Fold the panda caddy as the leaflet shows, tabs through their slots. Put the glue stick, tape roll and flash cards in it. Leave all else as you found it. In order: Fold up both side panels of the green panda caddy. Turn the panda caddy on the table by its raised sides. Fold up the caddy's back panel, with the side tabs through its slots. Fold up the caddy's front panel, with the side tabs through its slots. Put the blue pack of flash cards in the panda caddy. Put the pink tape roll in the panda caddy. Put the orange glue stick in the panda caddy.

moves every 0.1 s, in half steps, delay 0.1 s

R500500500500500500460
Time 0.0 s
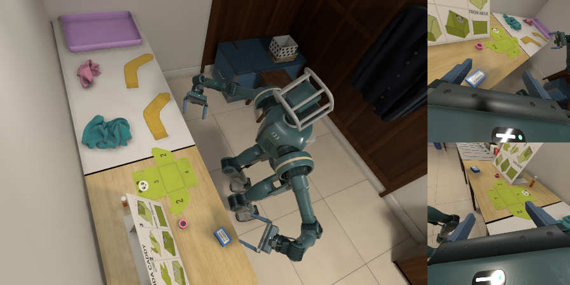C554 R521779483497536407407464489110e582796563 L585772334422541547540474588110e676796343

R489502496502508495460
R472504490504522489460
R462506488506530484460
R458508490505532482460
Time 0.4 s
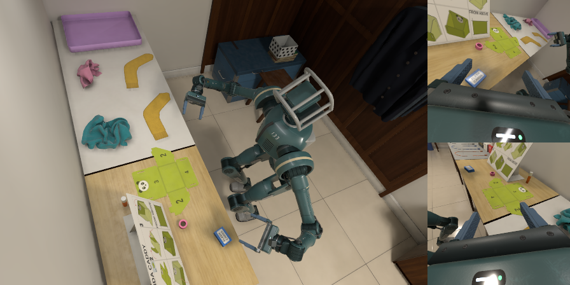C554 R516780481488539409404471501080e581795564 L585772334422541547540474588110e676796343

R459510492507532482460
R462510493507532482500
R463510496507534482500
R465512500505534482500
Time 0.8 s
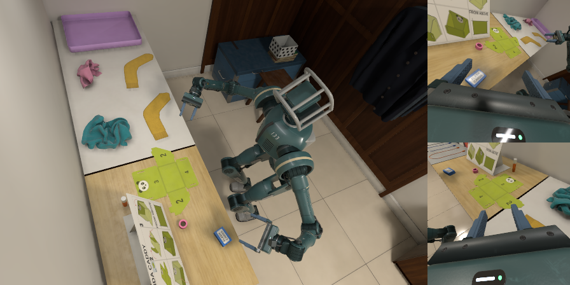C554 R508782480473546415404484522044e578792563 L585772334422541547540474588110e676796343

R467514504506534484500
R471514504508532483500
R472514506507532482500
R475514507507532482500
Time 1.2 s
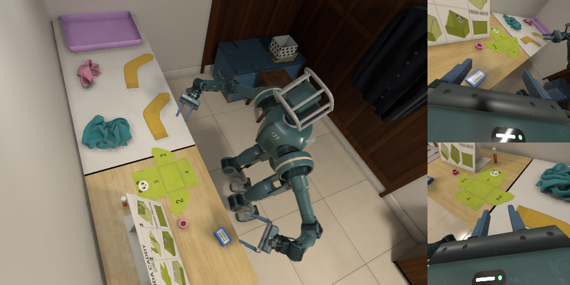C554 R502785481460554426410494544040e576790563 L585772334422541547540474588110e676796343

R478516510507532482500
R483516512505532482500
R484518514505534482500
R487516515507534482500
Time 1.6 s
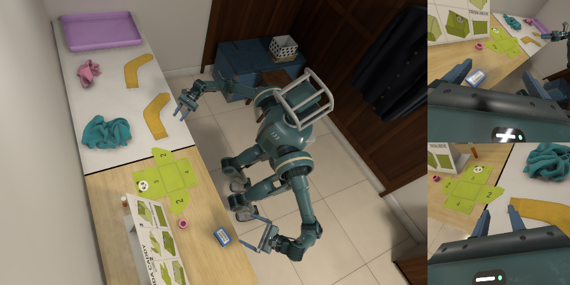C554 R497789483451563440423502564040e574788562 L585772334422541547540474588110e676796343

R489516514507532482500
R493516514507532482500
R496516517507532482500
R499514518507532482500
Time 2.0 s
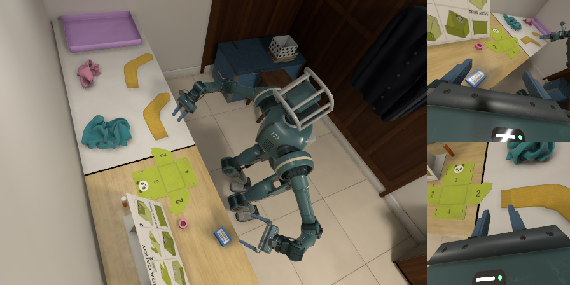C554 R496792487448574457444508582040e570787559 L585772334422541547540474588110e676796343

R504516518507532482500
R505514517507532482500
R510514518508532483500
R512514517508532483500
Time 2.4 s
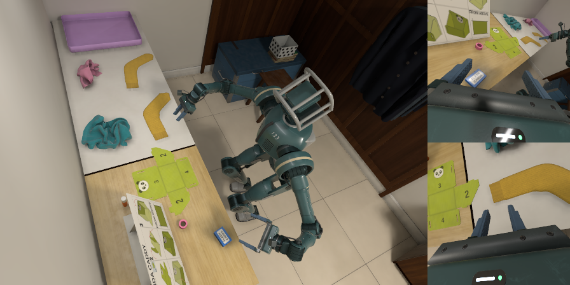C554 R497795490449581472463509593040e568786556 L585772334422541547540474588110e676796343

R515512515505532482500
R520510515505532482500
R520508511506530484500
R520504500506524484500
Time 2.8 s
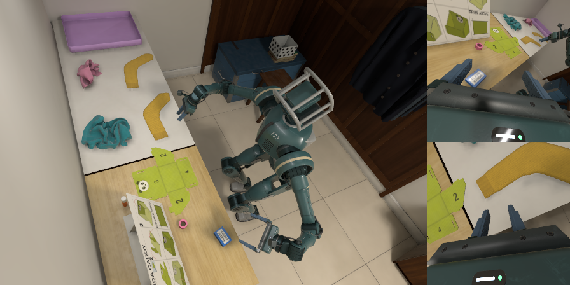C554 R501798493456589488489508599040e565785553 L585772334422541547540474588110e676796343

R513502494504516489500
hold
hold
hold
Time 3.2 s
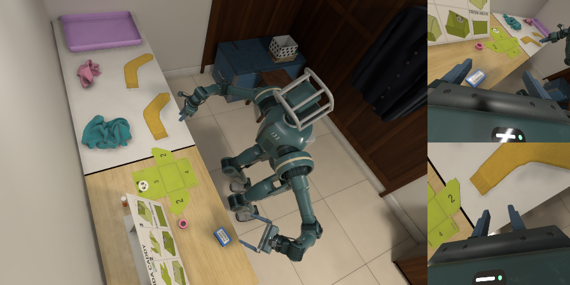C554 R502798492458590491494507600040e563784551 L585772334422541547540474588110e676796343

hold
L496504500502500499500
L492508501505498496500e493504499
L486512502510498493500e486508497
L480516504513498490500e480510498
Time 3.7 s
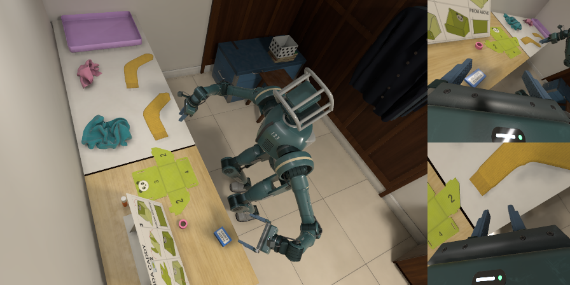C554 R502798492458590491494507600040e563785551 L583774334423541548538468587110e675797343

L474520505514496487500e474510496
L468524507517494484500e472512495
L464530512520494480500e467512495
L458532514521494478500e460512493
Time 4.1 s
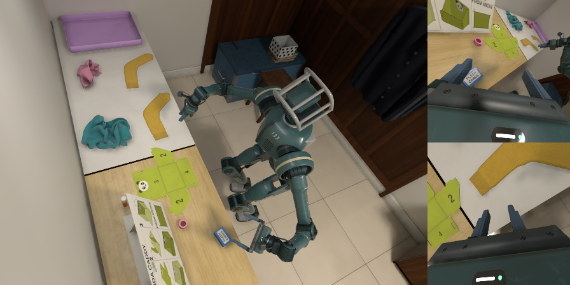C554 R502798492458590491494507600040e563785551 L577779336426544551531455584110e668799342

L451534517523494477500e454512494
L446534521522494475500e449512494
L444536527520494471500e445510494
L440536533517496473500e443508494
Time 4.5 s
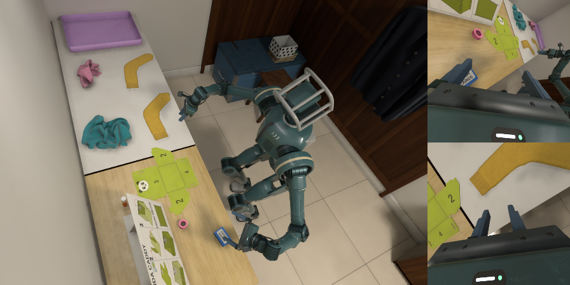C554 R502798492458590491494507600040e563784551 L566786340432549555517438576110e658802341

L436536539513498475500e439508496
L434534549511498475500e435506500
L433532556506500478500e434504503
L430530564502504480500e429502503
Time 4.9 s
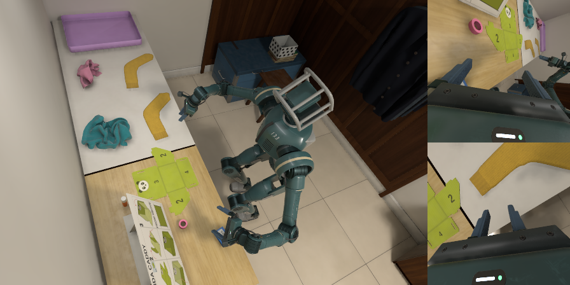C554 R502797492458590491494507600040e563784551 L550794351442557559503430571110e644803341

L429528568498506481500e425498504
L433524571494508485500e426494506
L434518575490508487500
L439516575485508487500
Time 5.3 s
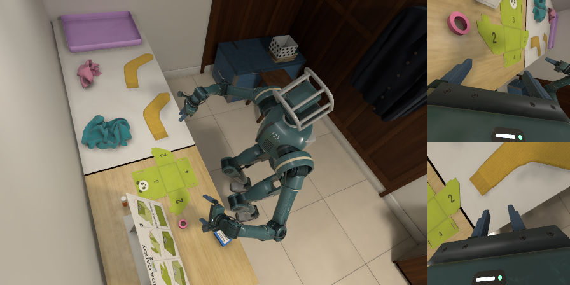C554 R502798492458590491494507600040e563785551 L537798365452565559499433574110e628802342

L442512573482508488500e429476507
L447510569481506491500e433470505
L451506563477504493500e436468508
L455504557475504493500e437464510
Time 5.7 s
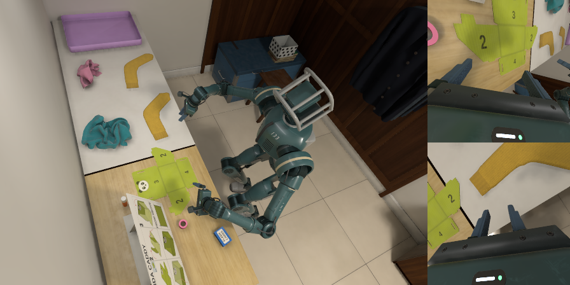C554 R502798492458590491494507600040e563784551 L526800379460577550497444583110e613796344

L458502549474504496500e442460508
L461502541472502497500e447458508
L466500532471500499500e453458507
L470496526472498501500e458458509
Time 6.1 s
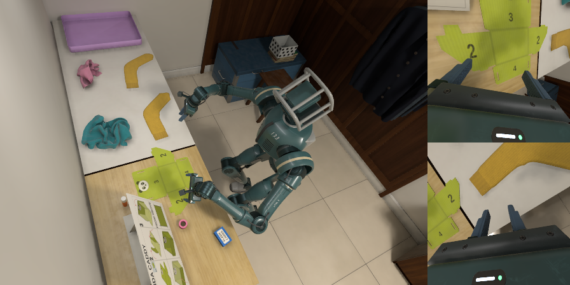C554 R502798492458590491494507600040e563785551 L517801388462586534497462592110e601787346

L472496516475498502500e464458507
L474494511475498502500e468460507
L477494508477498503500e473466508
L480492504480498504500e476466506
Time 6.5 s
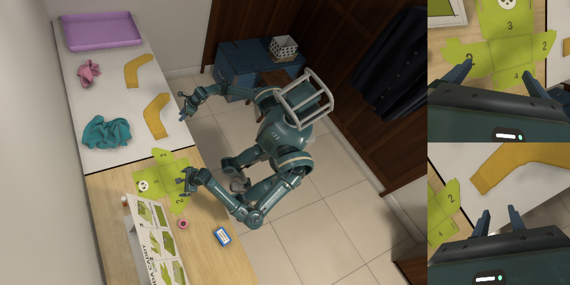C554 R502798492458590491494507600040e563784551 L511799391460590516496481598110e594779347

L483494501482498504500e481472506
L487492499484498503500e485474505
L488494499488498503500e487480506
L493496499493498503500e491486504
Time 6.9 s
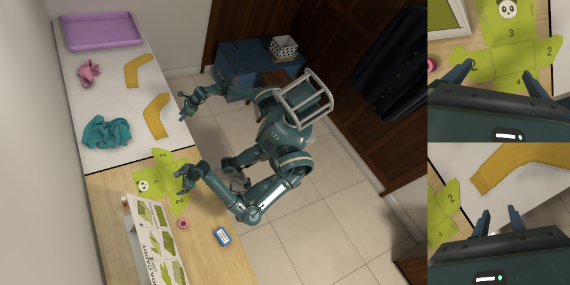C554 R502797492458590491494507600040e563784551 L509798391458591505494492599110e591773348

L496498500496498502500e496492502
L499498498498500501500
hold
L500500500
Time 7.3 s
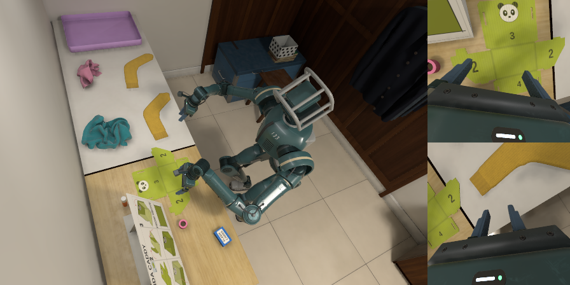C554 R502798492458590491494507600040e563784551 L508797391457590504494493600110e591772348

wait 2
B503496508
B509490523
B516483540
B522477554
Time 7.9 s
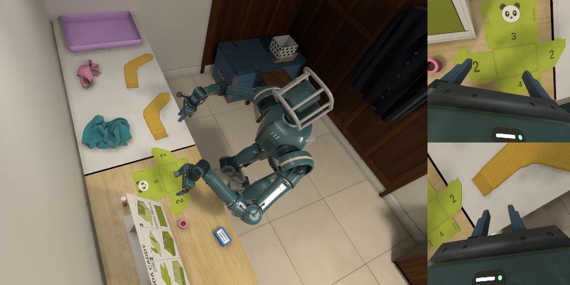C554 R498797488458590489490507599040e554784549 L509797387457590502490493599110e593772348

B526472564
R500500500 B528470569
B529470570
B526473564
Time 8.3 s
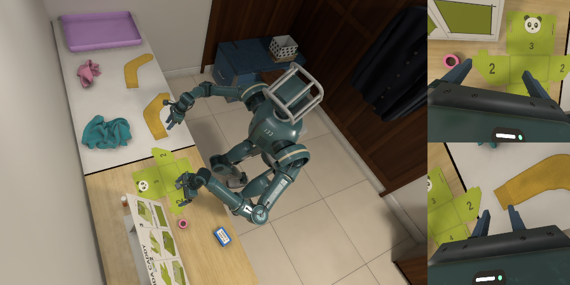C554 R482798469461590482471507596040e524784538 L511797371458590494471493596110e602772349

B522477554
B516482541
B509490524
hold
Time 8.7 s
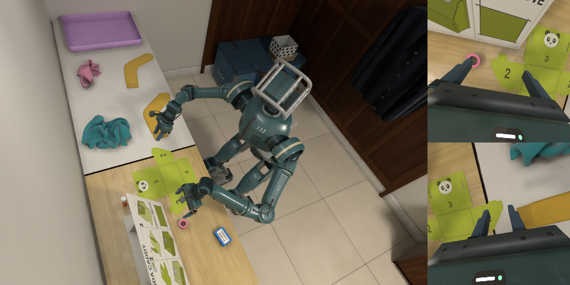C554 R472798452464590476458507590040e506784528 L515798360459590488458493590110e608772351

hold
hold
hold
hold
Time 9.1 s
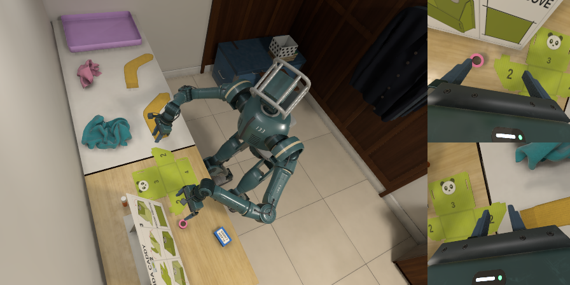C554 R472797451464590476457507590040e507784528 L516798359459590488457493590110e608772351

hold
R501520502 L499520503500500500460
R500540504 L499542503500500500460
R500550504 L500552504500500500460
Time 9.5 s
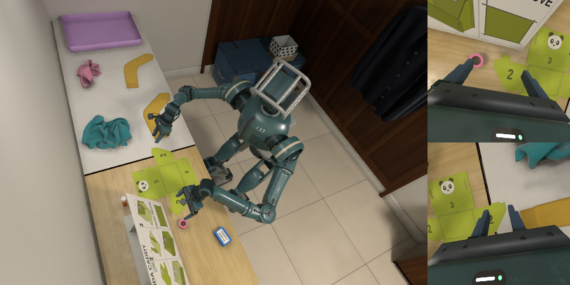C554 R472803452464590476457507590040e508786530 L515803360459590488457493590091e608774351

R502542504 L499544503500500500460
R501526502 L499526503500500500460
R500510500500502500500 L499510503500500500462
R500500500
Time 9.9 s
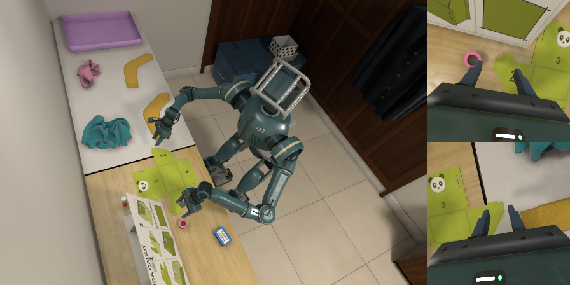C554 R472808452464590476457507590040e509788531 L515808360459590488457493590060e609777352

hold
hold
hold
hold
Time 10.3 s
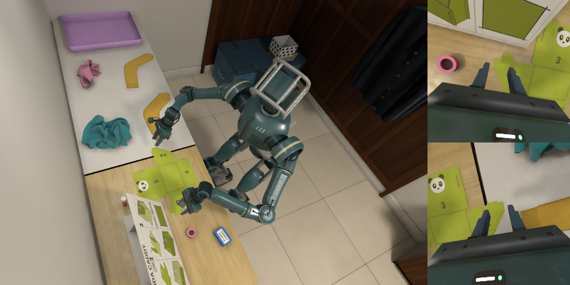C554 R472807452464590476458507590040e509788531 L515808360459590488457493590040e609777352

R495526498 L494516496
R489554494 L486534493
R488566492 L484548494
R490556493500498500500 L488550497
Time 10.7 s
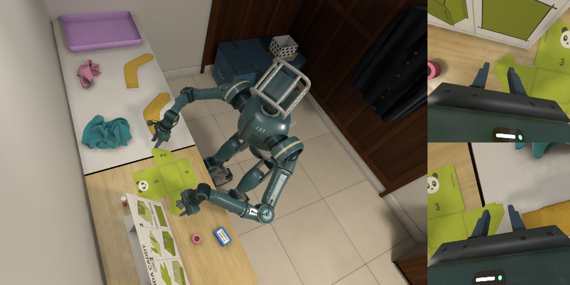C554 R470816451464590476458507590040e511791532 L513814359459590488457493590040e608779353

R496542495 L493542499
R498530495 L496532502
R500524496 L498522501
R501518497 L499518503
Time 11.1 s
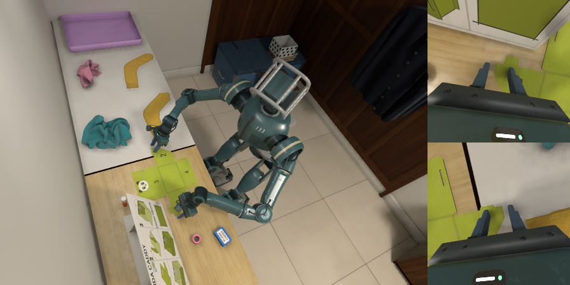C554 R470823450464590476457507590040e512793532 L512820359459590488457493590040e608782354

hold
hold
R506508489 L494510511
R509504481 L489504520
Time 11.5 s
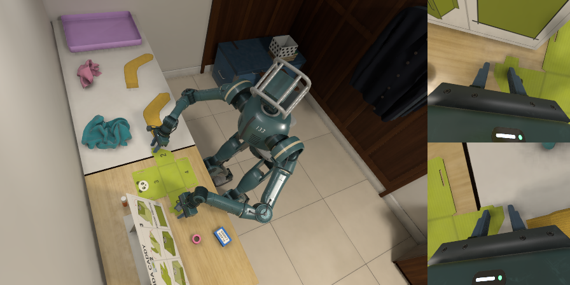C554 R470823450463590477457506590041e512793531 L512820359459590486457494590041e607782354

R510502478 L488504523
L489504516
R503500492
R501500497 L496500506
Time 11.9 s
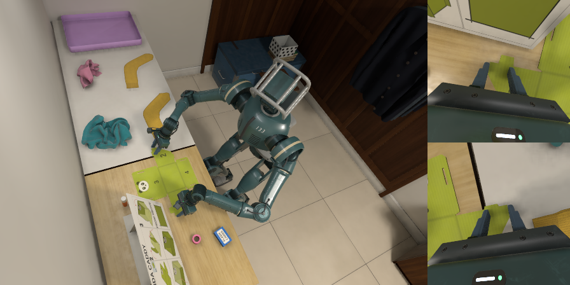C554 R471823447464590477457506590040e512794529 L510820361460590487457494590041e606782355

R501492497 L496492506
R501482497 L496484506
R502474495 L497476508
R504474494 L497474508
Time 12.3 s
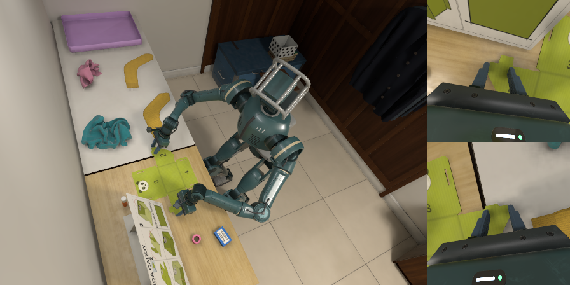C554 R471820447464590477457506590040e511793529 L510818362459590487457494590041e605781355

R504482494 L496482506
hold
L498498505
hold
R501500497 L498500505
R500506500497500499500 L499506503
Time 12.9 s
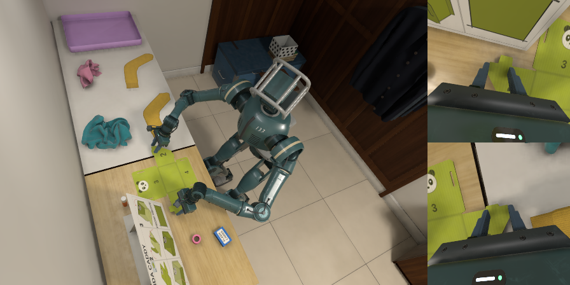C554 R471818447464590477457506590040e510792528 L510816362459590487457494590041e605780355

R500512504495500498500 L501512497505500502500
R496516511492500497500 L505516491508500503500
R493516514492500497500 L508516488509500505500
R495514509495500498500 L505514491
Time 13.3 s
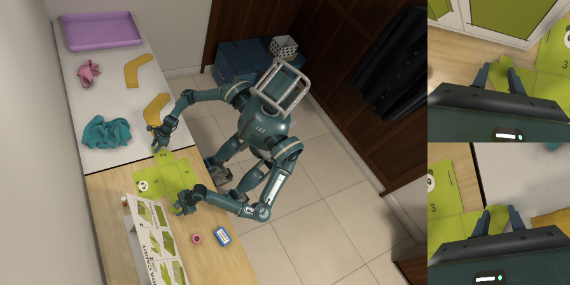C554 R471821448466590473457510590040e512793532 L511818361458590490457490590040e608782354

R499510498 L498510501
R504506489 L496506511
R507502486 L493500514
R506492489499500498500 L494494511503500501500
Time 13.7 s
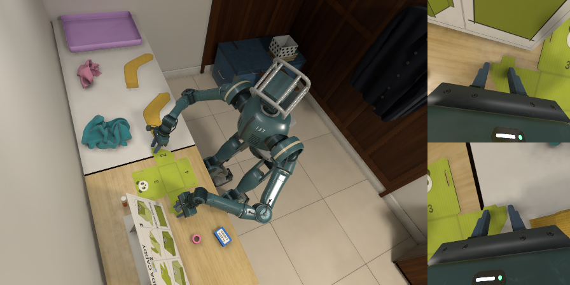C554 R471822448466590472458512590040e512794531 L510820361457590491457488590040e607782354

R502482495495500498500 L496484506505500502500
R505464491489500496500 L497464508509500505500
R504450494489500494500 L497448508511500506500
R506444489489500494500 L492442512511500506500
